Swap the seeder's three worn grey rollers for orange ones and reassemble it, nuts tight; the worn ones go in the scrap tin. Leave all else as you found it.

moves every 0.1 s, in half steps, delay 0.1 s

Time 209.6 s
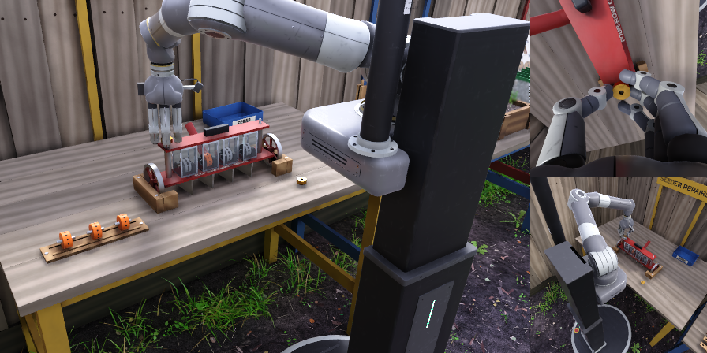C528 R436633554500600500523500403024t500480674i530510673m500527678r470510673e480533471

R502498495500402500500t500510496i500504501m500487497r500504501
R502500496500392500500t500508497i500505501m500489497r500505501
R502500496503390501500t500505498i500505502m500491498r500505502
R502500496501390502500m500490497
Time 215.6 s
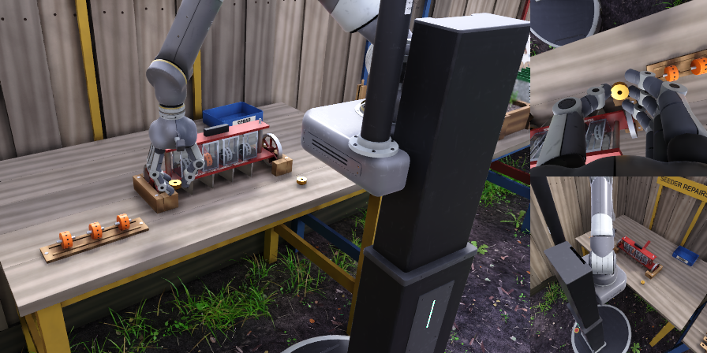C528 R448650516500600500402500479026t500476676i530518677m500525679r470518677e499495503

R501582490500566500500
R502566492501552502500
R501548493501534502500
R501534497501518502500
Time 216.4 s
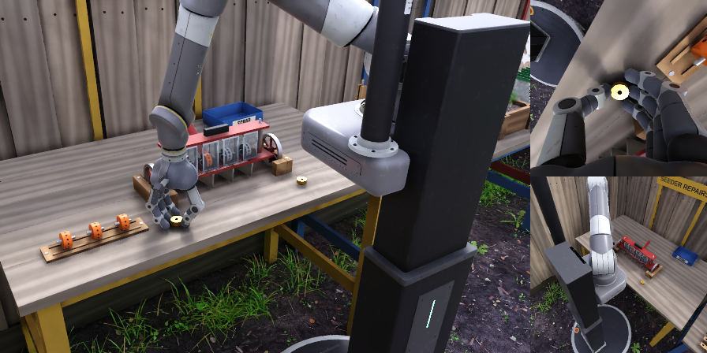C528 R448673513500600500405500531026t500477676i530518677m500525679r470518677e485513498

Rt500505498m500494499
Rt500506498
Rt500504499m500495499
Rt500501500m500498500
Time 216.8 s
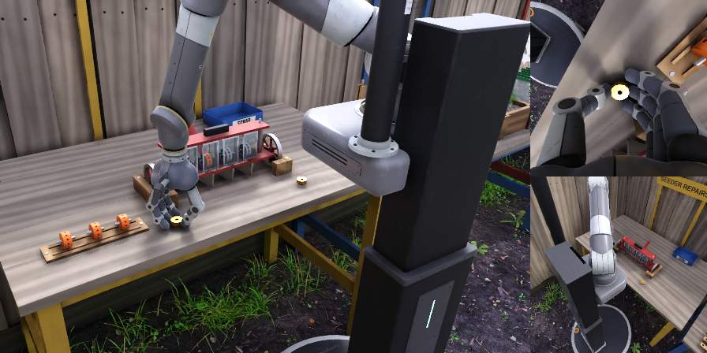C528 R448673513500600500405500531025t500477676i530518677m500525679r470518677e485513499

Rt500499500i500501500m500501500r500501500
Rt500498500i500503500m500502500r500503500
Rt500496500i500504500m500504500r500504500
Rt500495500i500505500m500505500r500505500
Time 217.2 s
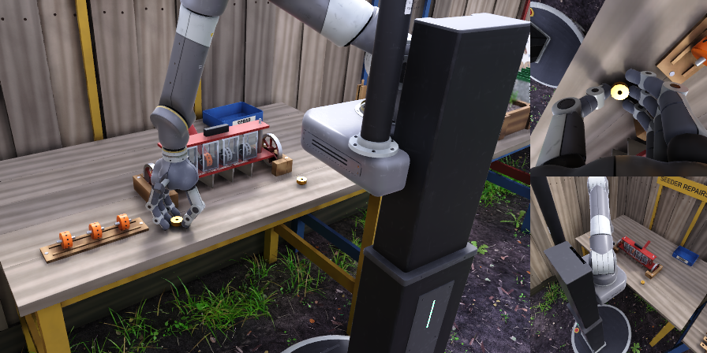C528 R448673513500600500405500531028t500475676i530520677m500527679r470520677e485513499

Rt500489500i500510501m500510500r500510501
Rt500489500i500509501m500510500r500510501
Rt500490500m500509500
Rt500493499i500503500m500506499
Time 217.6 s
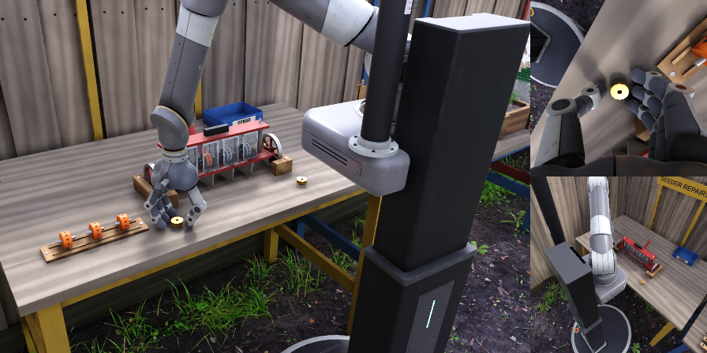C528 R448673513500600500405500531046t500466676i530529678m500535678r470530678e485513499

Rt500496500i500502500
Rt500501500m500499500
Rt500504500m500494500r500502500
Rm500493500
R498496501m500495500r500502500
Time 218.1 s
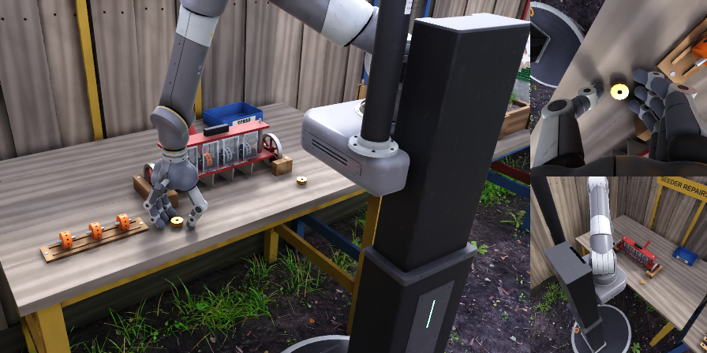C528 R448673513500600500405500531051t500463676i530532678m500537678r470531678e485513499

R498478501t500501500i500499500m500501500r500501500
R501454502t500506499i500497500m500499500r500497500
R504430502500502500500t500510498i500495499m500496499r500494499e534448479
R503412505500504500500t500500501i500501500m500498500r500501500e545438474
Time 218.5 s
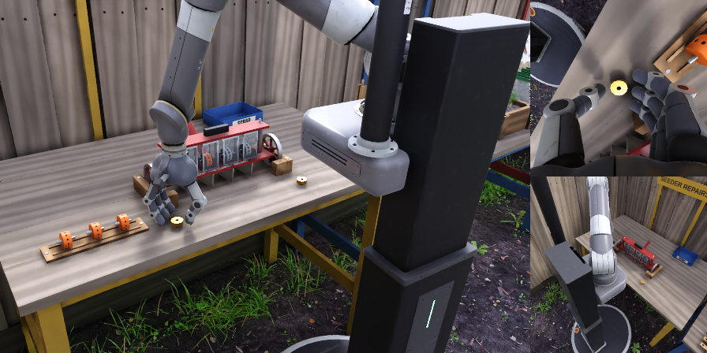C528 R448668513500600500405500531045t500466675i530531678m500534678r470532678e488509499

R509404516500510500500t500497501r500502500e553434484
R514404533502520499500m500501501e556438494
R520414548501528497500e552448503
R526428559499534498500e543458508
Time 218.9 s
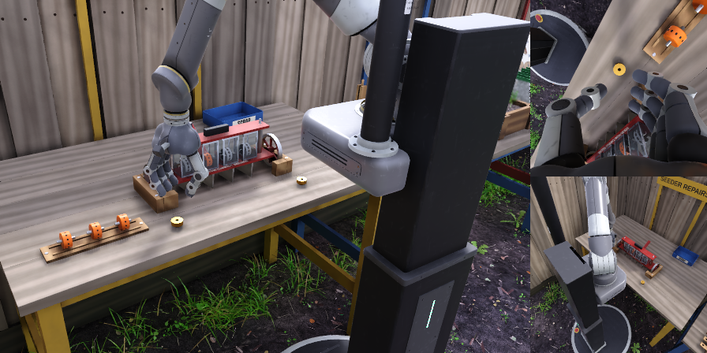C528 R450648517499600500408499539041t500467676i530531678m500532678r470531678e499495495

R526440563499536498500
R527448565499538498500
R530454573499538498500
R529456580502536499500
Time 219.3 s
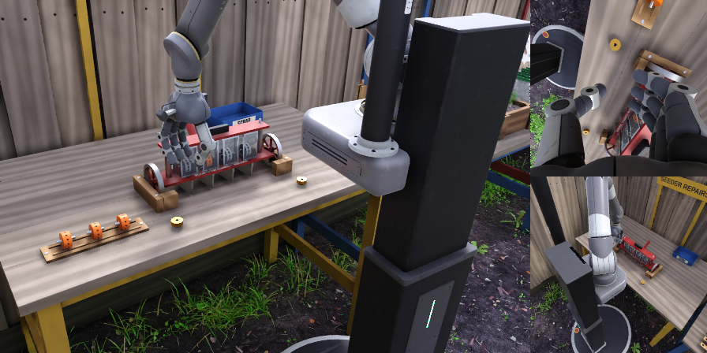C528 R456634530499600500421500562043t500466676i530531678m500532678r470531678e508487498

R528460590502530499500
R527470597499526498500
R526482603499518498500
R524494604500510500500
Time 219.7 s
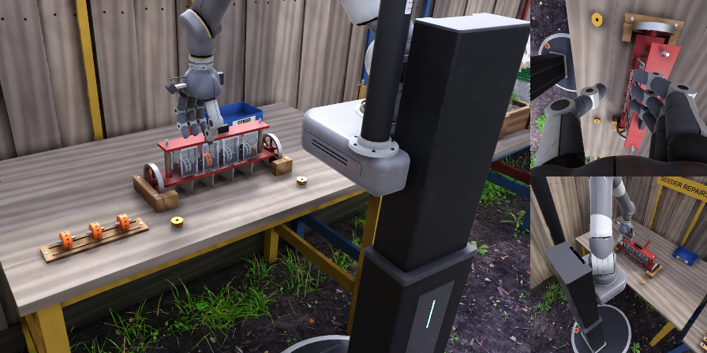C528 R462625549499600500438500579043t500466676i530531678m500532678r470531678e512484504

R521500594
R518504584502502499500
R511506565
R508506546
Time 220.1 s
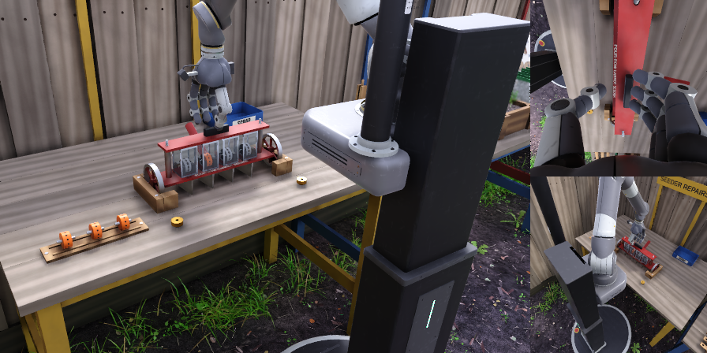C528 R467625570500600499442500582043t500466676i530531678m500532678r470531678e511487514

R504502523
hold
hold
hold
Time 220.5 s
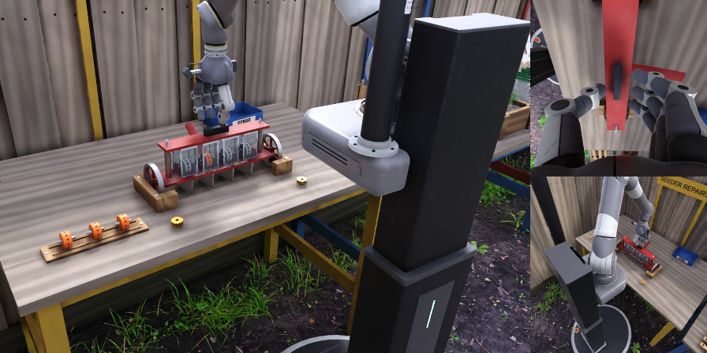C528 R468625577500600500442500582043t500466676i530531678m500532678r470531678e510488518

R500518500t500504500i500496500m500496500r500497500
R502536499500498500500t500504499i500498500m500498499r500499500
R500540500t500513496i500493498m500493498r500494499e482520508
R500530500t500503500i500499500m500498500r500499500e484516504
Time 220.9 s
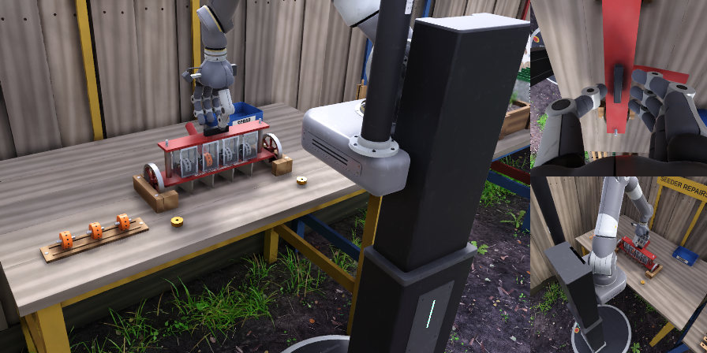C528 R468629576500600500442500581038t500469676i530529678m500530678r470530678e508490519

R500516500t500510498i500495499m500494499r500495499
Rt500496502i500501501m500501501r500500501
Rm500501501
hold
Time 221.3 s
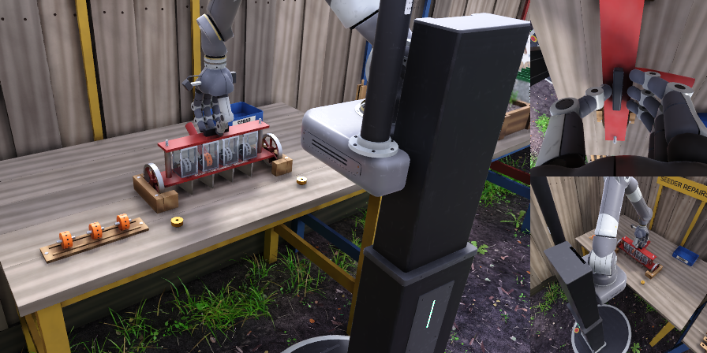C528 R468634576500600500442500581026t500476674i530526677m500525677r470526677e506493520

Rt500503500i500497500m500497500r500496500
Rt500504500i500496500m500495500r500495500
Rt500504500i500496500m500495500r500495500
Rt500504500i500496500m500495500r500495500
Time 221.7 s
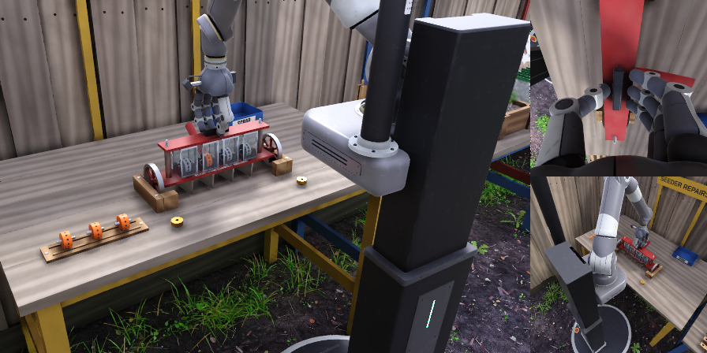C528 R468633576500600500442500581027t500474675i530525678m500525678r470525678e506492520

Rt500504500i500496500m500495500r500495500
Rt500504500i500496500m500495500r500495500
Rt500504500i500496500m500495500r500495500
Rt500499500i500496500m500495500r500495500
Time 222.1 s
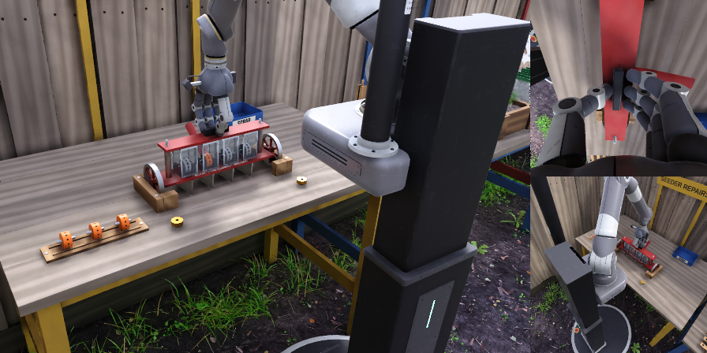C528 R468633576500600500442500581017t500478676i530520678m500519678r470519678e506492520

Ri500496500m500495500r500495500
Ri500496500m500500499r500500499
Rt500501500i500501500m500499500r500499500
Rt500513496i500495498m500494498r500494498
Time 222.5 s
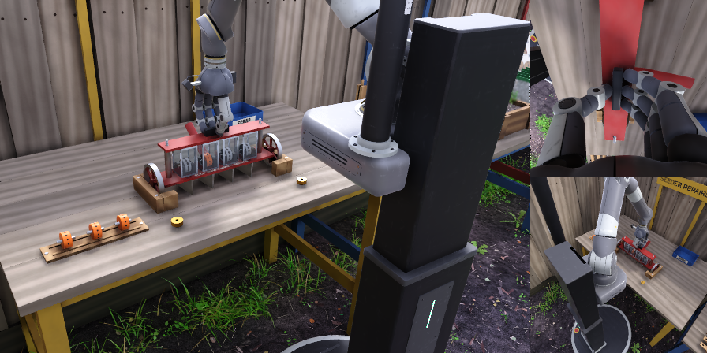C528 R468633576500600500442500581015t500477676i530515678m500515678r470515678e506492520

Rt500525489i500489495m500487495r500487495
Rt500532483i500484493m500482492r500482492
Rt500530484m500482492
R502498499m500481492r500482492
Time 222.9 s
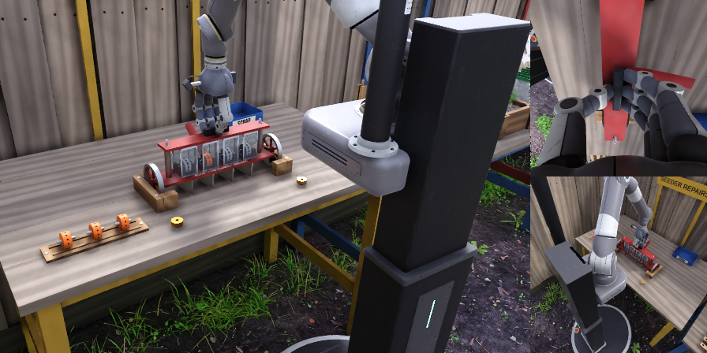C528 R468634576500600500442500581010t500481675i530514677m500514678r470514678e506492520

R502494499
R501484502
R501474502
R500468500
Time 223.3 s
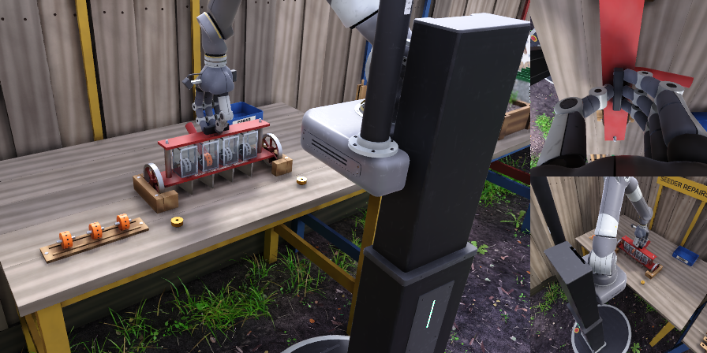C528 R468632576500600500442500581010t500481674i530514677m500514678r470514678e506492520

R502462499
R502458496500500500500
R505460493
R516472479
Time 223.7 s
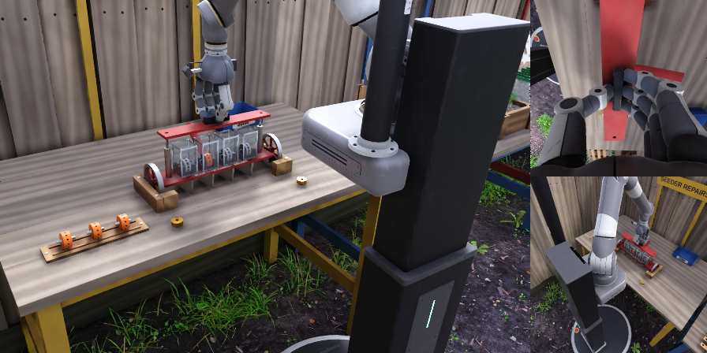C528 R468623576500600500442500581010t500481674i530514677m500514678r470514678e510488517

R528486464
R542498444
R554508428
R561516417
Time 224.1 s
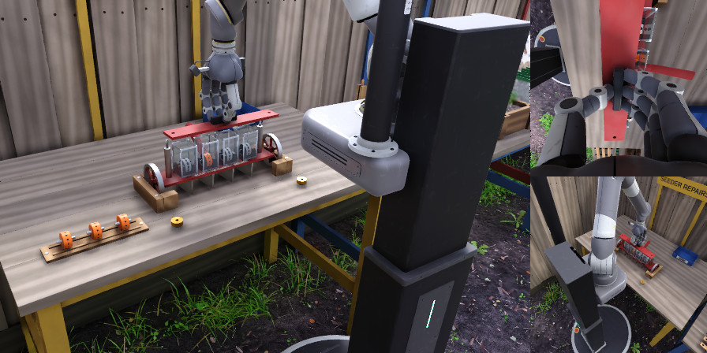C528 R476622566500600500442500581010t500481674i530514677m500514678r470514678e517482512

R562524414
R558540419e517488477
R551556428e493502488
R541576442
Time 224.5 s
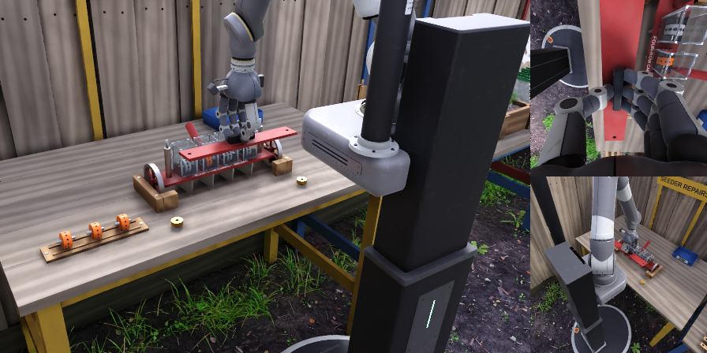C528 R488629548499600500442499581010t500481674i530514677m500514678r470514678e523477506

R534592458
R524600470
R518600476
R516592479
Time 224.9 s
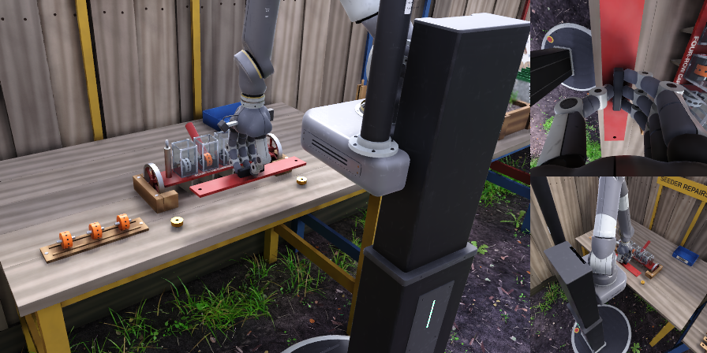C528 R495650539500600500442500581010t500481674i530514677m500514678r470514678e514484513

R513578483
R508560486
R504544491
R501532497
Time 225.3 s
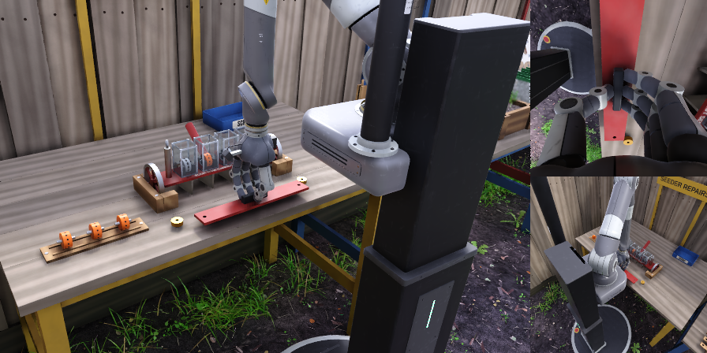C528 R498666536500600500442500581010t500481674i530514677m500514678r470514678e506497531

R500526500
R500514500
hold
hold
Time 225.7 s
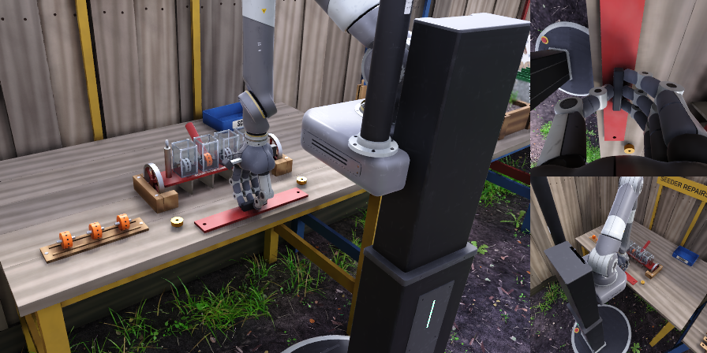C528 R497670536500600500442500581009t500481674i530514677m500514678r470514678e504503537

hold
R501500502t500522490i500488495m500485494r500486494
Rt500508497i500496498m500495498r500495498
Rt500499500i500501500m500501500r500501500
Rt500498500i500502500m500502500r500502500
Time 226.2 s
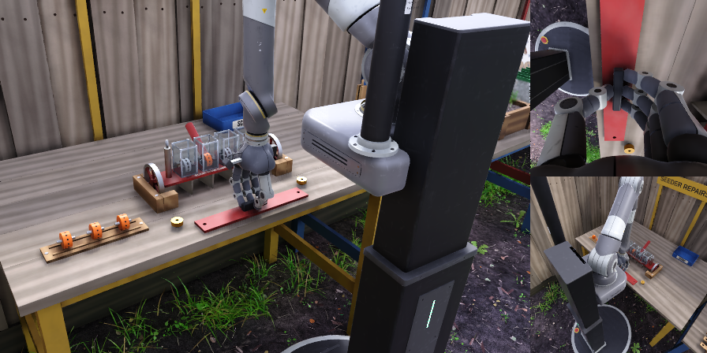C528 R498671536500600500442500581010t500481675i530515677m500514678r470514678e504503538

Rt500498500i500503500m500503500r500503500
Rt500497500i500504500m500504500r500504500
Rt500487500i500513500m500515500r500515500
Rt500479500i500521501m500522500r500522500
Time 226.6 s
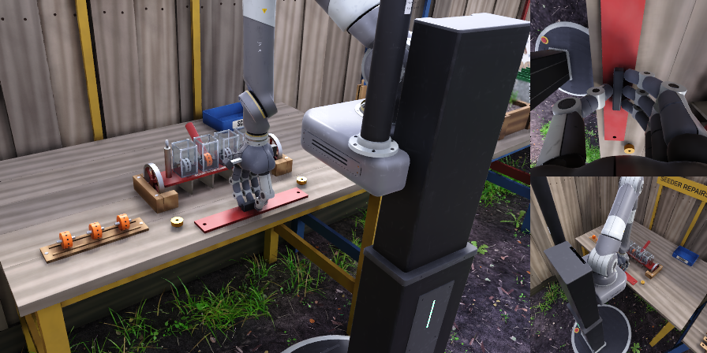C528 R498671536500600500442500581017t500477675i530518677m500517678r470517678e504503538

Rt500479500i500522501m500522500r500522500
Rt500487500
Rm500507500r500507500
Ri500503500
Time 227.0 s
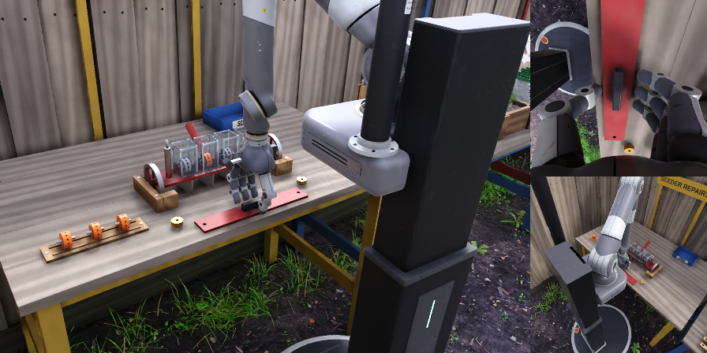C528 R498671536500600500442500581060t500457675i530540678m500541678r470540678e504503538

hold
Rr500501500
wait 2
R500496500
R498478504
R493458508
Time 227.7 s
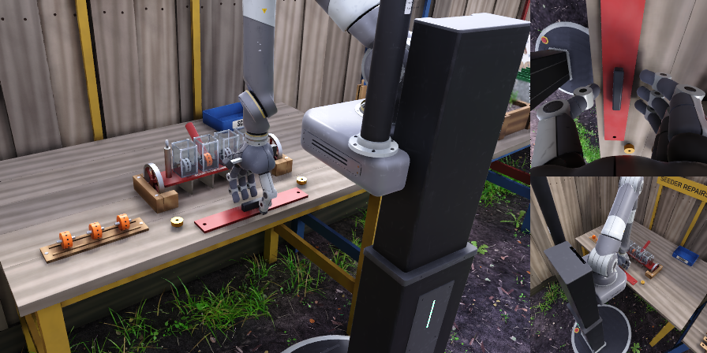C528 R498670536500600500442500581065t500455675i530543678m500543678r470543678e504502537

R489436513
R488420519
R484408521
R481404522
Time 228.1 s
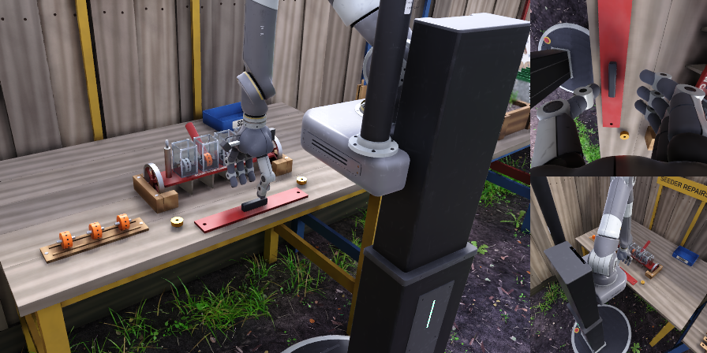C528 R495657539499600500442500581065t500455675i530543678m500543678r470543678e509491524

R473408525
R461420529
R445440533
R428458536
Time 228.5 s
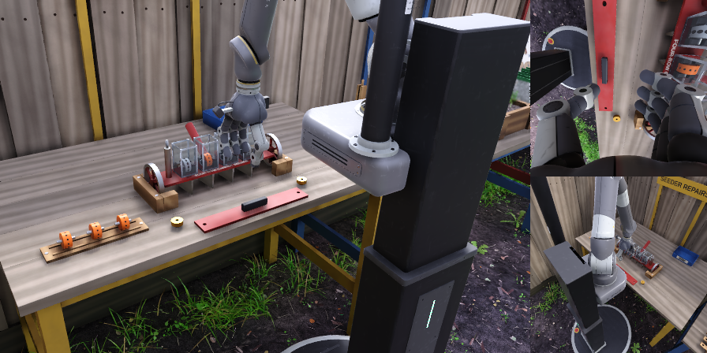C528 R490637544499600500442500581065t500455675i530543678m500543678r470543678e518480508

R415480537
R406496537e448536497
R402504537e441544501
R402506535
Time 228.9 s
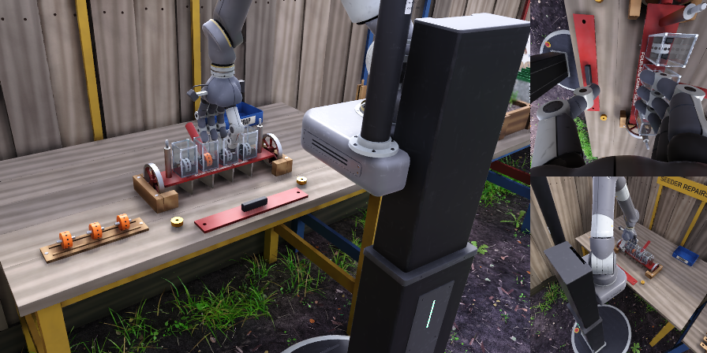C528 R472632552500600500442500581065t500455675i530543678m500543678r470543678e511485506

R413508533
R426506528
R443504521
R460502514
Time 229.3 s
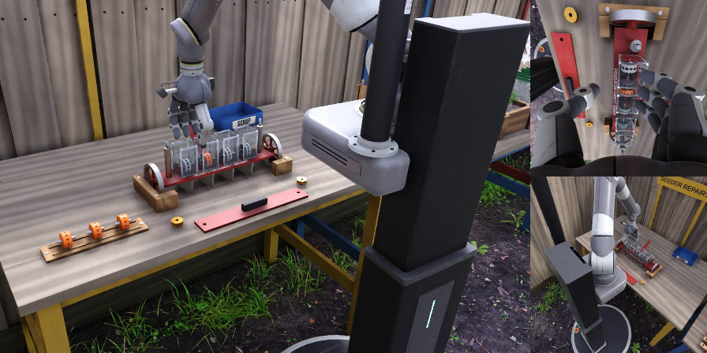C528 R453633559501600500442501581065t500455675i530543678m500543678r470543678e500494508

R479502507
hold
hold
hold
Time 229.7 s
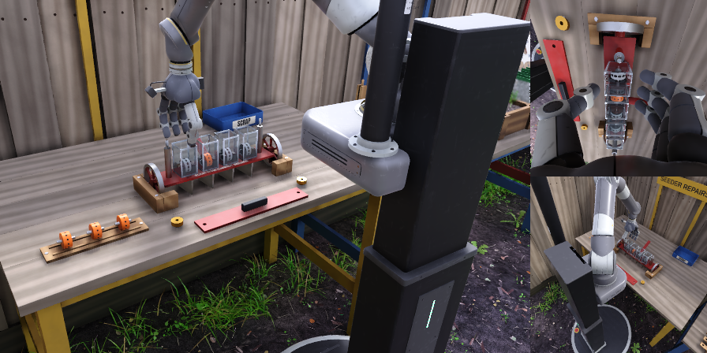C528 R447634561500600500442500581065t500455675i530543678m500543678r470543678e498497509

R500522500
R500544500
R500550500
R500540500
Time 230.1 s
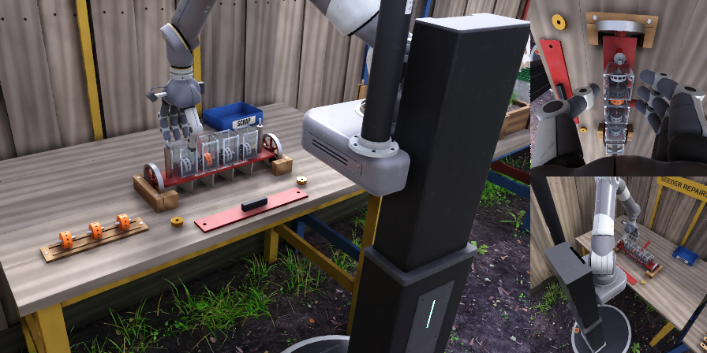C528 R447639561500600500442500581065t500455675i530543678m500543678r470543678e496500510

R502522499
hold
hold
hold
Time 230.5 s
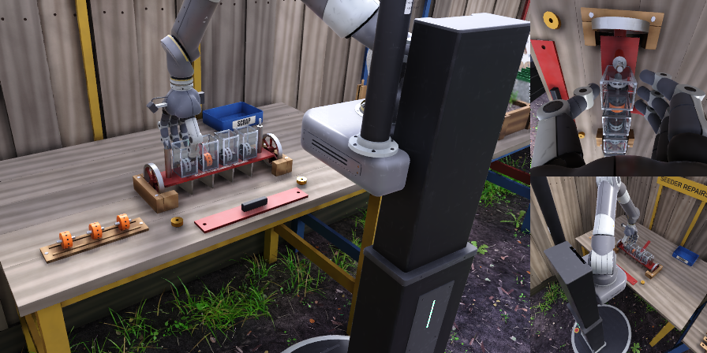C528 R447644561500600500442500581065t500455675i530543678m500543678r470543678e494503512

hold
Rt500504500i500496500m500496500r500496500
Rt500511500i500489500m500489500r500488500
Rt500503500i500498500m500498500r500499500
Rt500502500i500498500m500498500r500498500
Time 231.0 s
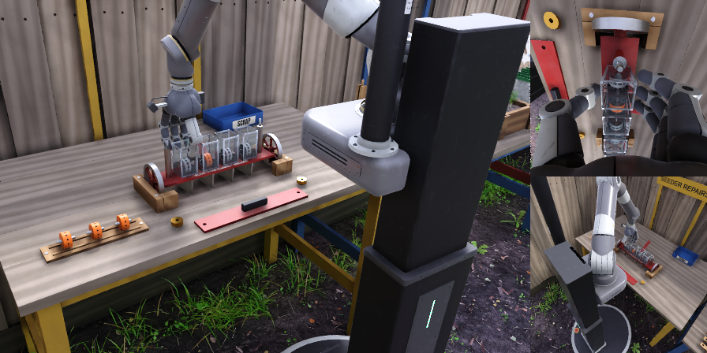C528 R447644561500600500442500581053t500461676i530537678m500537678r470537678e494503512

Rt500504500i500495500m500495500r500495500
Ri500495500m500495500r500495500
Ri500495500m500495500r500495500
Ri500499499m500498499r500500499
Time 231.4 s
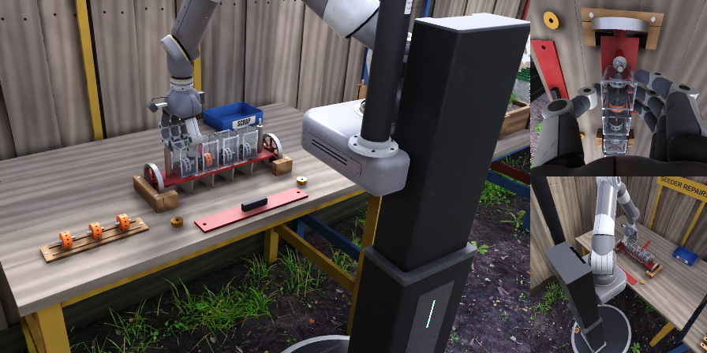C528 R447644561500600500442500581049t500462676i530534678m500535678r470534678e494503512

Rt500508498i500497499m500496499r500498499
Rt500512497i500496499m500495498r500496499
R500498500
R500484500t500511498i500494499m500493499r500494499
R501468502
R501460502
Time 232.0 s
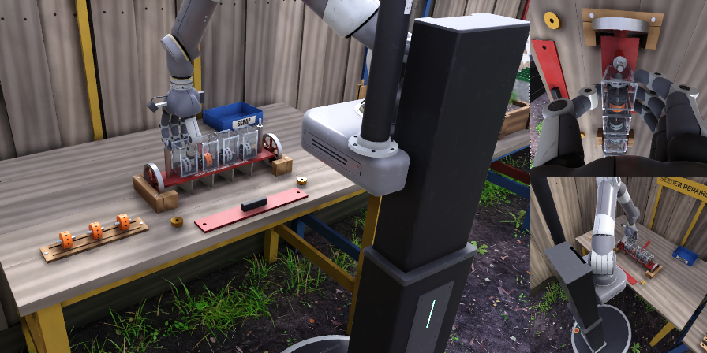C528 R447643561500600500442500581048t500464675i530534678m500535678r470534678e494502511

R501460502
R502458499
R504456495
R512462484e521476477
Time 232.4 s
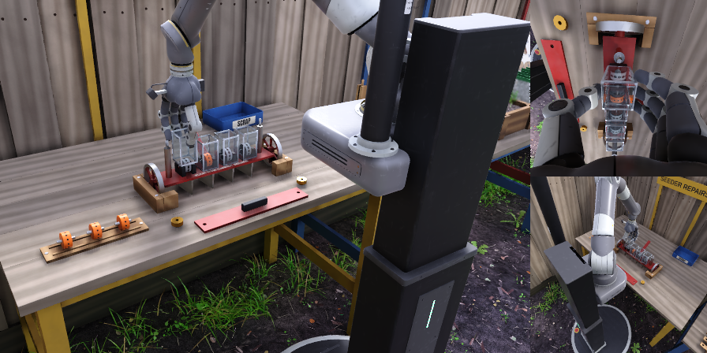C528 R447634561500600500442500581048t500464676i530533678m500534678r470534678e498497510

R522474469
R536488450
R550498435
R557504422
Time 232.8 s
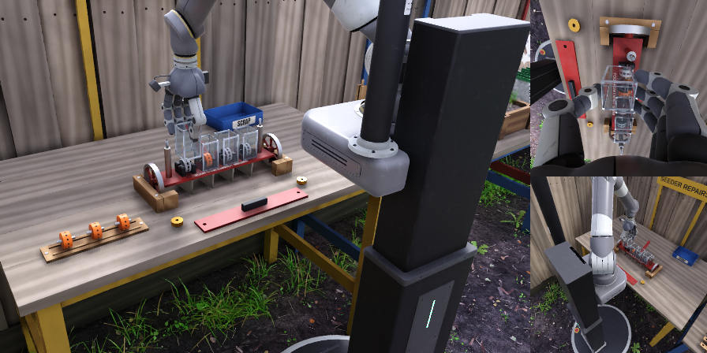C528 R452628554500600500442500581048t500464676i530533678m500534678r470534678e504491504

R558510419
R549522433
R538536449
R525558467
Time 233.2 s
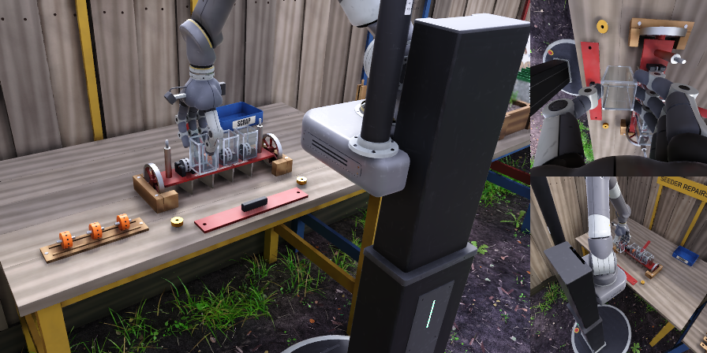C528 R464631538499600500442499581048t500464676i530533678m500534678r470534678e511484498

R514576480
R505580493
R502574499e451544523
R501560502
